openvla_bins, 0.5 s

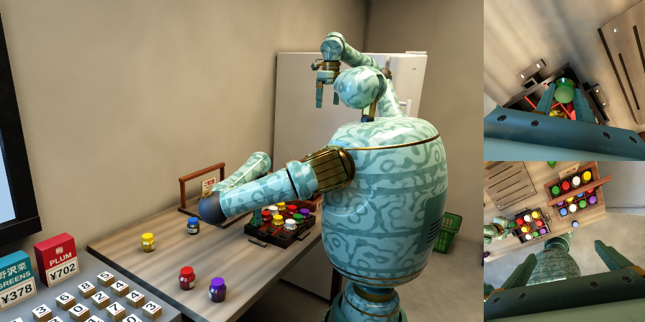R 328 -221 1316, -1 95 31, 71 -21 67, 110. L 55 209 1255, -1 95 31, -14 -30 94, 34. Base. Camera 642, 1 -95 -31

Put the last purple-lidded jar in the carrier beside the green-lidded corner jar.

128 128 128 128 128 128 255 128 127 128 128 128 128 108 128 128 128
